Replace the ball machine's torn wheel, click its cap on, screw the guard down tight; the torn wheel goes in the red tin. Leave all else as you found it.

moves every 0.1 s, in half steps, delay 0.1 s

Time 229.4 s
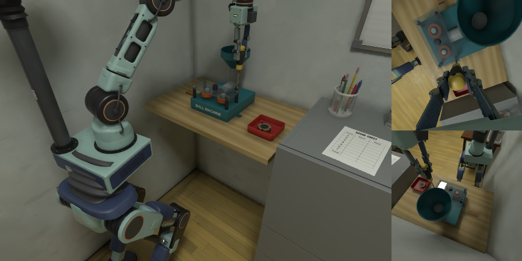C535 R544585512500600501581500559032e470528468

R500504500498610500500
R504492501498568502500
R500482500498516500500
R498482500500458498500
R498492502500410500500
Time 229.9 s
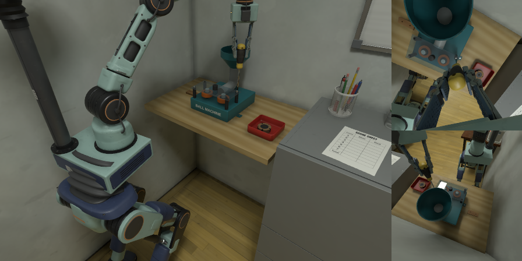C535 R544582512500600500600500507032e468529471

R504498503500388502500
R502500502500384502500
R498500502500386500500
R497500504500386500500
R497498504500386500500
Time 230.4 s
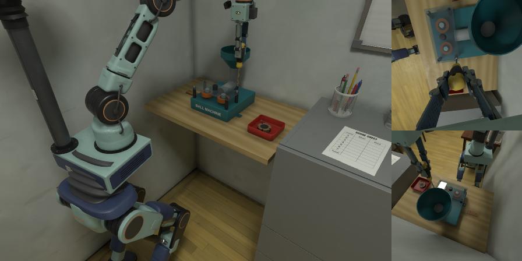C535 R544582512500600500546500589032e470528468

R502500500500382502500
R500498502500384502500
R496500501500386500500
R496500499500384500500
R496498497500384500500
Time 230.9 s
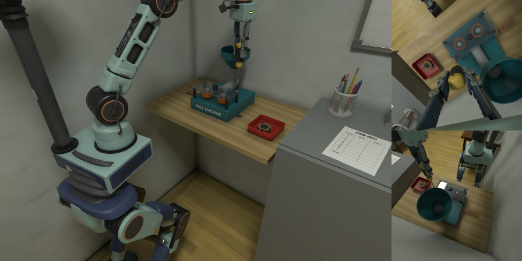C535 R543582513501600500443500582032e472527465

R500502500500382502500
R500500500500384502500
R498500498500384500500
R498500498500382500500
R498498498500382500500
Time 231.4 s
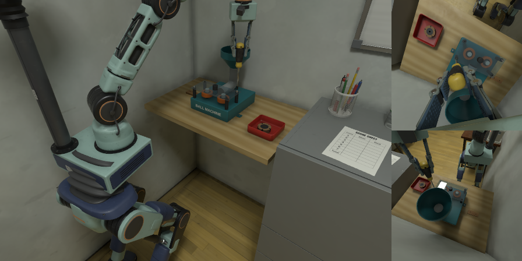C535 R543582512500600500401500487032e473527461

R502500498500384502500
R502500498500384502500
R500500498500384500500
R498500498500382500500
R498498498500392500500
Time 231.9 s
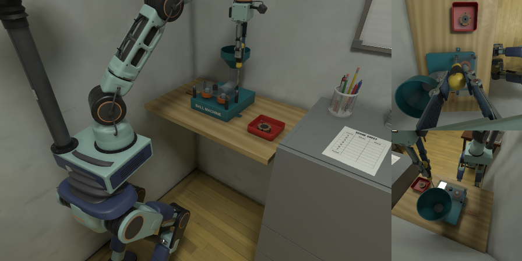C535 R543582512500600500465500406032e476528458

R500500500500432500500
R500500500500474500500
hold
hold
R500506500
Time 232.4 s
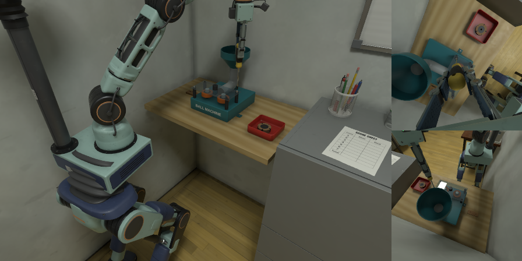C535 R543582512500600500506500400032e477528456

R500512502
R500516500
R500516500500508500500
R500510500500548500500
R500508502500590500500
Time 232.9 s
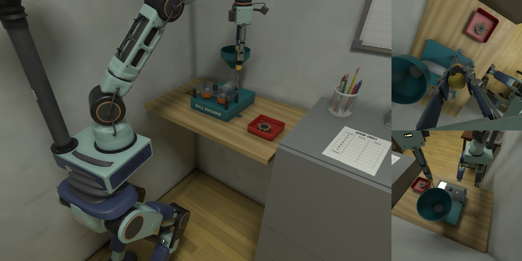C535 R543585512500600500499500400032e477527456

R500508502500612500500
R500508502500618500500
R500508502500616500500e495498507
R501506504500616500500e496500509
R501506504500616500500
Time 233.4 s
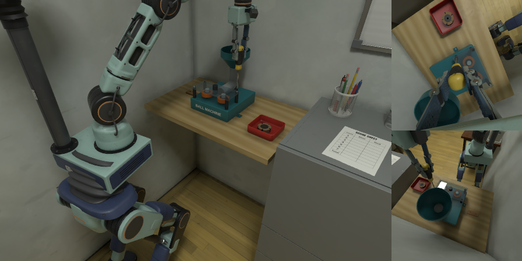C535 R543585512500600501414500449032e474527458

R502506502500618500500
R504506503500618500500
R504506503500618500500
R503506505498616500500
R501506504498616498500
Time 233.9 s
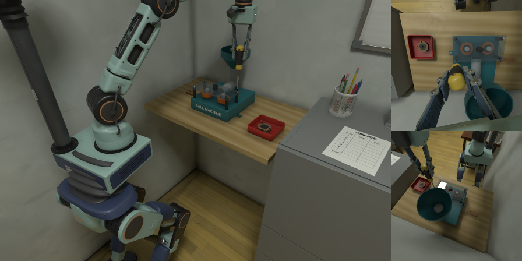C535 R544585512500600500415499553032e473527462

R502506500500618498500
R502506500500620498500
R504506499500620500500
R504506499500616500500
R500506498500618498500
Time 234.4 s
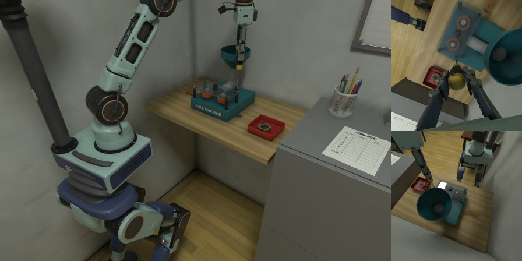C535 R544585512500600500507500600032e471527466

R500506500498620498500
R502506500498618500500
R502506500498618500500
R502506500498618500500
R500504500498610500500
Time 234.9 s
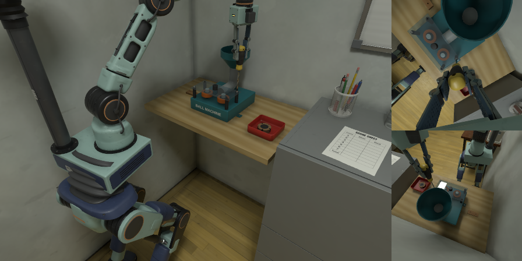C535 R544585512500600500591500540032e469528469

R498492498500570498500
R498480498500520498500
R502480502498458500500
R503494505498408502500
R502502502500388502500
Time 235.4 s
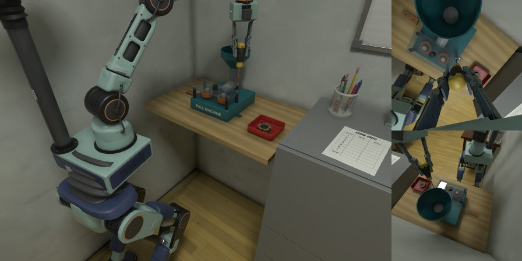C535 R544582512500600499597500524032e468529470

R498500500502386500500
R500498500502386500500
R498498502500384500500
R498500502500384500500
R498500502500384500500
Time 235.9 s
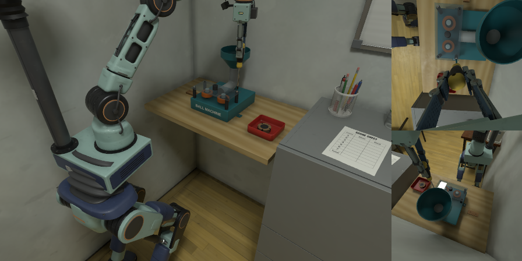C535 R544582512500600500525500597032e470528467

R502500502500386502500
R502500500500382502500
R496500501500382500500
R496498501500384500500
R498498500500386500500
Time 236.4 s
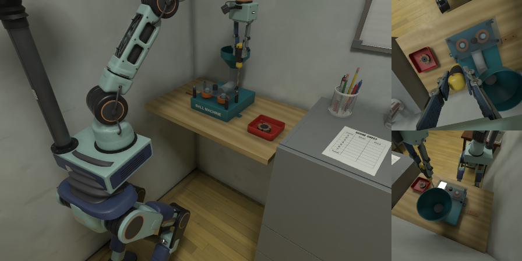C535 R544582513500600500426500567032e472528464

R498502498500384500500
R496500497500382500500
R496498499500384500500
R500500500500384500500
R500500498500384500500
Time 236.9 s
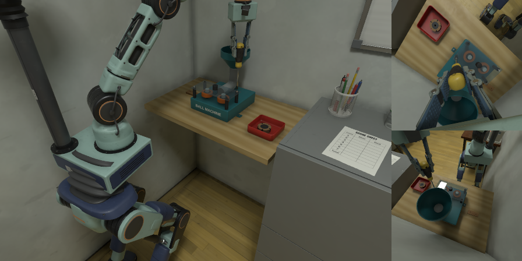C535 R543582512500600500406500466032e473527460

R500500498500384500500
R502500498500384502500
R501500496500384500500
R500500498500392500500
R500498500500434500500
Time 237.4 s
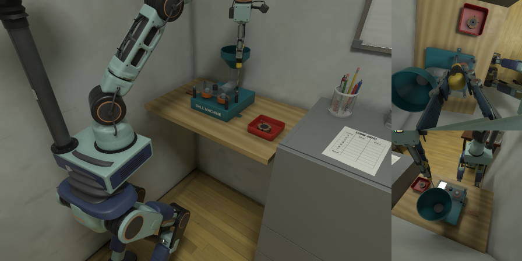C535 R543582512500600500486500401032e476527457

R500500502500474500500
hold
hold
R500500498
R500512498
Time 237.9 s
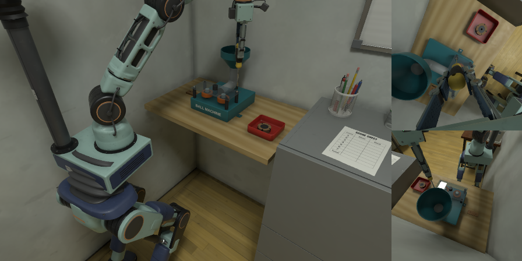C535 R543582512500600500506500400032e477528456

R498522500
R498522500
R498516500500508500500
R502516500500540502500
R501514504498574502500
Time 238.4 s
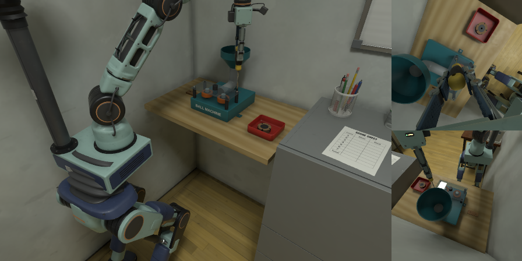C535 R543585511501600501500501400032e476526455

R499514504498594502500
R500514502500598502500
R502512502500596502500
R500512502500596502500
R501512504498596502500
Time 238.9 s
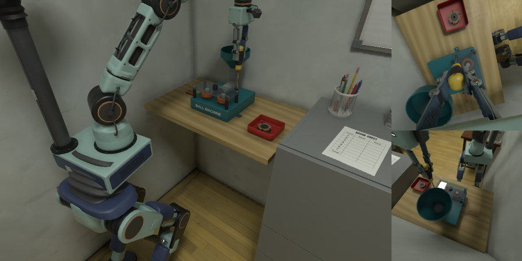C535 R543585512500600501425500434032e474527458

R502512502500596502500
R502514502500598502500
R498512502500596500500
R501512504498598502500
R502512502500598502500
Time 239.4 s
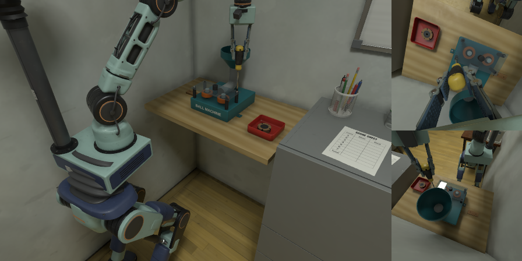C535 R543585512501600501402501518032e472526461

R502512502500598502500
R502514502500596502500
R502512502500596502500
R502514502500596502500
R502512500500598502500
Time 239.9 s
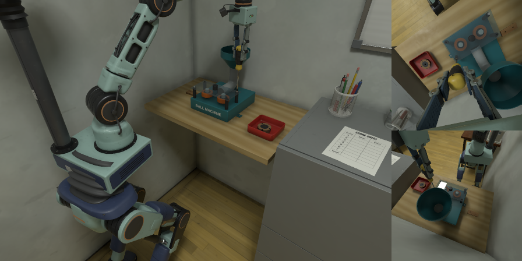C535 R544585512500600501452500588032e471527464

R502512502500598502500
R500512502500598500500
R500514500500598500500
R502512500500590502500
R502502500500500500500
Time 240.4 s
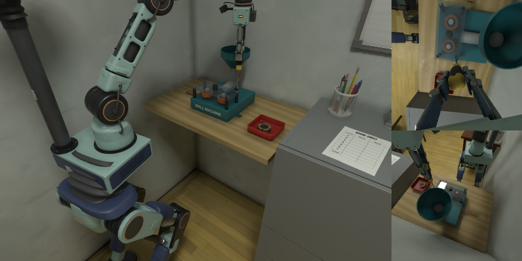C535 R544585512501600501537499593032e469527467

hold
hold
hold
hold
hold
R502504500500512500500
